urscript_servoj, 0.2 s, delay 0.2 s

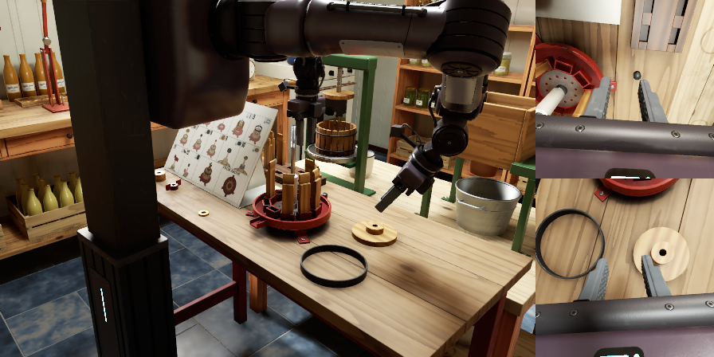R joints 94 77 -122 100 -57 30 8, 372 -312 131, -15 54 -83, 97 26 0, 39. L joints 100 11 -115 85 -67 12 69, 499 24 178, 0 0 -100, 100 -8 0, 33. Torso joints 821. Base. Camera -487 -757 564, 67 64 -38, 69 -73 1
servoj([1.6338, 1.3365, -2.1235, 1.7438, -1.0030, 0.5158, 0.1447]) # right
rq_move(163) # right
servoj([1.7450, 0.1922, -2.0132, 1.4768, -1.1735, 0.2076, 1.2071]) # left
rq_move(178) # left
set_torso([0.821])
set_base([0.000, 0.000, 0.0000])

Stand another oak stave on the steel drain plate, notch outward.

servoj([1.6339, 1.3391, -2.1244, 1.7436, -1.0035, 0.5163, 0.1416]) # right
servoj([1.7773, 0.4193, -2.1405, 1.4612, -1.1029, 0.2359, 0.9633]) # left
rq_move(175) # left
set_base([0.000, 0.000, -0.0003])
